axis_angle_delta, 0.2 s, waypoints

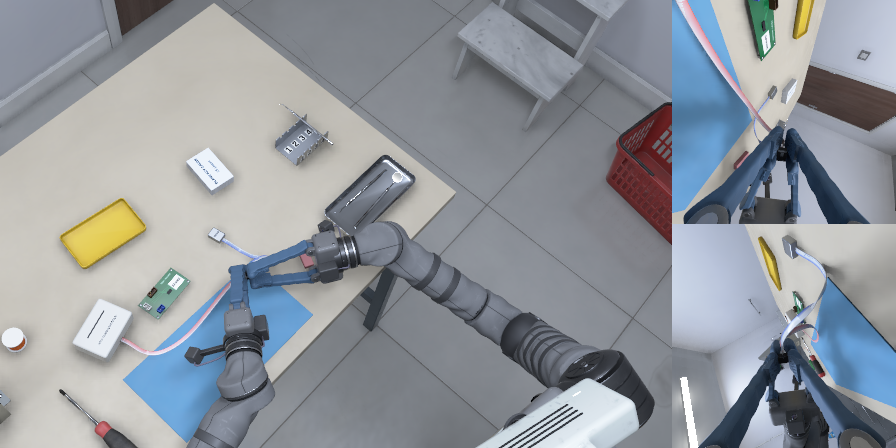R 597 -24 101, 43 89 -13, -34 2 -94, 13. L 620 -3 93, 79 -54 -29, 34 -2 94, 4. Camera 126 357 1466, 30 -37 -88, -64 -76 10

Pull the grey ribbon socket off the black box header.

right position: 0.0 0.0 0.0; rotation: -0.14 0.93 0.34 0.7; gripper: 0.0
left position: 0.1 0.1 0.0; gripper: 0.0
